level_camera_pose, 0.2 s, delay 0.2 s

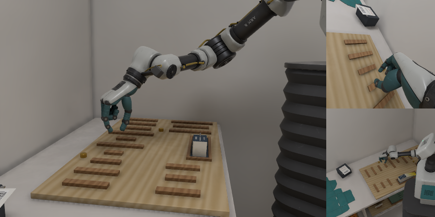R -132 231 850, -1 100 0, -86 -1 -50, 11, tips 15 28 123, 16 64 124, 7 43 73, -10 40 65, -21 39 59. Base. Camera 341, 0 20 98, 100 -2 0
R467558463499600500414499450011t500500500i500500500m500500500r500500500l500500500 B500500500

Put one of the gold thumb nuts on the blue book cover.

R450562464499600499427498431019t500496501i500506501m500500501r500500501l500500501
